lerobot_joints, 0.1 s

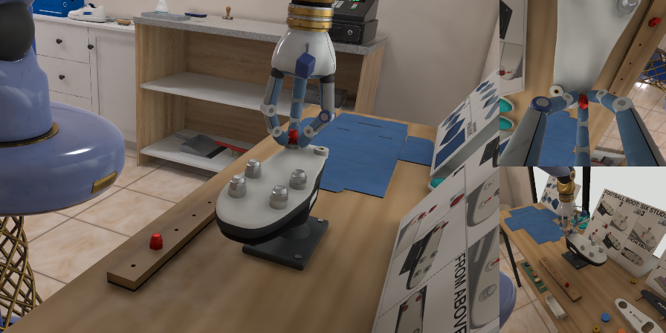R joints -5 27 9 95 -5 59 -152, 525 96 150, -1 0 -100, -98 22 1, 16, tips 0 -15 147, 14 8 147, -14 8 147. Torso joints 494. Base. Camera 703 -518 356, -34 86 -38, 91 40 8
{"j1.pos": -4.8, "j2.pos": 26.7, "j3.pos": 9.2, "j4.pos": 95.2, "j5.pos": -4.8, "j6.pos": 59.1, "j7.pos": -152.0, "grip.pos": 11, "thumb_x.pos": 0.0, "thumb_y.pos": -15.4, "thumb_z.pos": 146.9, "index_x.pos": 14.2, "index_y.pos": 8.4, "index_z.pos": 147.4, "middle_x.pos": -13.9, "middle_y.pos": 8.3, "middle_z.pos": 146.6, "t1.pos": 493.9, "forward.pos": 0.0, "left.pos": 0.0, "turn_left.pos": 0.0}

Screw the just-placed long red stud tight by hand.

{"j1.pos": -4.8, "j2.pos": 26.7, "j3.pos": 9.2, "j4.pos": 95.2, "j5.pos": -4.8, "j6.pos": 59.1, "j7.pos": -152.0, "grip.pos": 0, "thumb_x.pos": 0.0, "thumb_y.pos": -11.8, "thumb_z.pos": 146.8, "index_x.pos": 11.9, "index_y.pos": 6.7, "index_z.pos": 146.5, "middle_x.pos": -11.7, "middle_y.pos": 6.2, "middle_z.pos": 146.5, "t1.pos": 493.9, "forward.pos": 0.2, "left.pos": -0.2, "turn_left.pos": 0.0}
